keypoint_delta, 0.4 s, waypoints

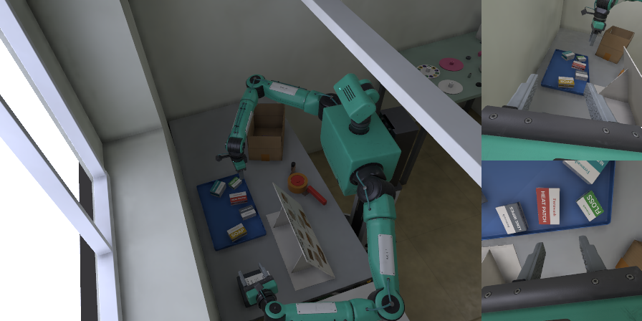R -129 1445 1182, 0 100 1, -34 -1 94, 51. L -72 1305 592, -38 26 89, 92 1 39, 70. Base. Camera 1635, -6 75 66, 100 8 0

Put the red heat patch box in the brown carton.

R495537488499500483500500514 L501499501501500500501499500 B500500500
